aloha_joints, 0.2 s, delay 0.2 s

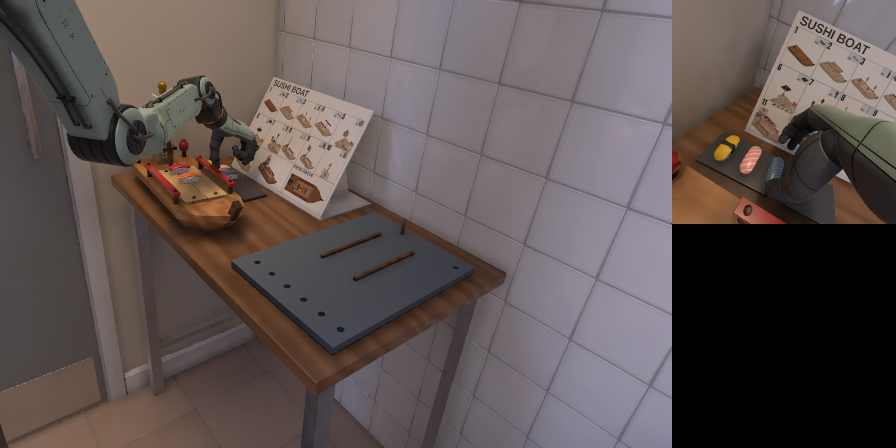R joints -59 24 73 -17 -58 48, 456 582 907, -4 24 -97, 94 34 5, 63, tips 20 15 149, 31 97 150, 8 98 150, -13 48 80. Torso joints 760. Base. Camera 230 -644 1372, 37 80 -46, 92 -37 10
[-1.036, 0.414, 1.270, -0.304, -1.013, 0.833, 0.55, 0.020, 0.015, 0.149, 0.031, 0.097, 0.150, 0.008, 0.098, 0.150, -0.013, 0.048, 0.080, 0.760, 0.000, 0.000, 0.000]

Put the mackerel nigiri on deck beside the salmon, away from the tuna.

[-1.035, 0.411, 1.257, -0.307, -0.996, 0.839, 0.55, 0.020, 0.016, 0.149, 0.031, 0.097, 0.150, 0.008, 0.097, 0.150, -0.013, 0.048, 0.079, 0.760, 0.000, 0.000, 0.000]
